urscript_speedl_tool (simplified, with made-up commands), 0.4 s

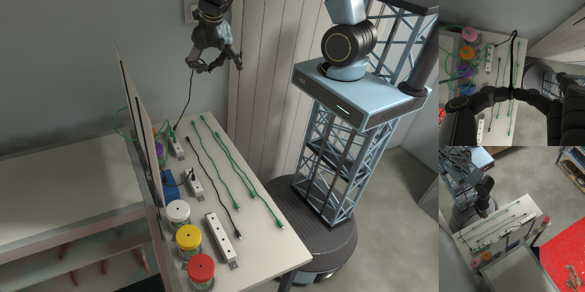R -27 468 898, -6 96 26, 87 -7 49, 5, tips 0 -17 158, 30 95 177, 0 12 160, -30 99 175. Camera 1678, 1 67 74, 100 -1 0

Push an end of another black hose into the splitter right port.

speedl(in_tool([-0.086, -0.060, 0.113, 0.21, 0.55, -0.10]), a=5)
rq_move(255)
set_thumb([0.000, 0.000, 0.000])
set_index([0.000, 0.000, 0.000])
set_middle([0.000, 0.000, 0.000])
set_ring([0.000, 0.000, 0.000])
